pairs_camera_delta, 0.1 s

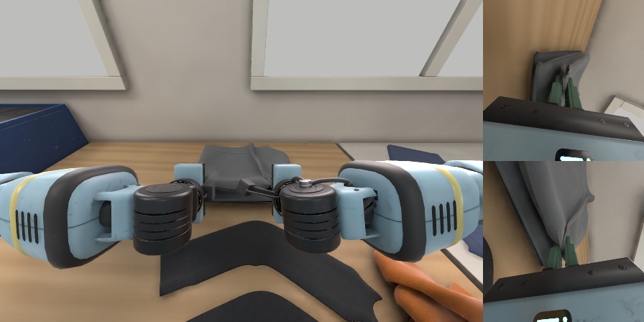R 88 55 421, -1 -7 100, -1 -100 -7, 7. L -101 53 417, 0 -8 100, 1 -100 -8, 8. Base. Head 0 34. Camera 1145, 0 -82 -57

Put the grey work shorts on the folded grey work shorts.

R: position x=+0 y=-1 z=-1 rotation rx=+0.1 ry=-0.1 rz=+0.0 grip=-2 | L: position x=+0 y=+1 z=-1 rotation rx=+0.0 ry=+0.0 rz=+0.0 grip=-1 | base forward=+0 left=+0 turn_left=+0.0
